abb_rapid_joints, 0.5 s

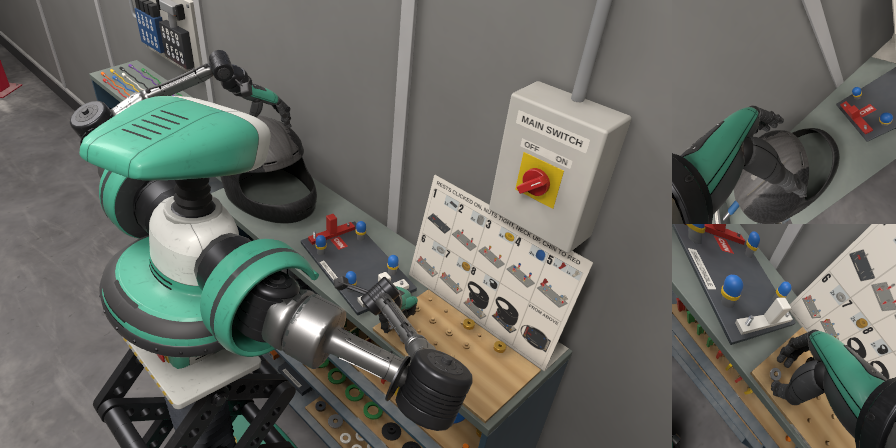R joints 77 70 -100 131 28 -48 62, 415 -160 38, 3 1 -100, 93 37 3, 30, tips 15 24 124, 24 69 125, 7 69 125, -10 40 66, -21 39 60. L joints 93 91 -65 115 89 -73 15, 464 379 311, -1 1 -100, -99 16 1, 96, tips 15 12 123, 21 -106 124, 4 -106 125, -13 -107 122, -28 -104 102. Torso joints 233. Base. Camera -300 -809 1095, 50 60 -62, 76 -65 0
T_ROB_R: MoveAbsJ [76.7,70.1,-100.2,130.9,28.5,-48.4,61.8], vmax, fine, tool0;
T_ROB_R: g_MoveTo 29.7;
T_ROB_R: Set_thumb [14.7,24.4,124.4];
T_ROB_R: Set_index [23.7,69.2,125.1];
T_ROB_R: Set_middle [6.6,68.8,125.5];
T_ROB_R: Set_ring [-9.8,40.0,66.2];
T_ROB_R: Set_little [-21.1,38.7,60.0];
T_ROB_L: MoveAbsJ [92.6,91.2,-64.8,114.7,88.8,-72.8,15.5], vmax, fine, tool0;
T_ROB_L: g_MoveTo 96.0;
T_ROB_L: Set_thumb [15.1,12.0,123.1];
T_ROB_L: Set_index [21.1,-105.7,124.2];
T_ROB_L: Set_middle [4.0,-106.2,125.3];
T_ROB_L: Set_ring [-12.5,-106.9,121.6];
T_ROB_L: Set_little [-28.1,-104.4,102.2];
Set_torso [233.3];
Set_base [0.0,0.0,0.0];

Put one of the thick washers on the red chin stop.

T_ROB_R: MoveAbsJ [74.5,68.8,-100.6,128.7,25.5,-47.0,63.2], vmax, fine, tool0;
T_ROB_R: g_MoveTo 30.1;
T_ROB_R: Set_thumb [14.6,24.5,124.4];
T_ROB_R: Set_middle [6.6,68.9,125.5];
T_ROB_R: Set_little [-20.9,38.6,60.1];
T_ROB_L: MoveAbsJ [92.6,91.0,-64.8,114.6,88.8,-72.8,15.5], vmax, fine, tool0;
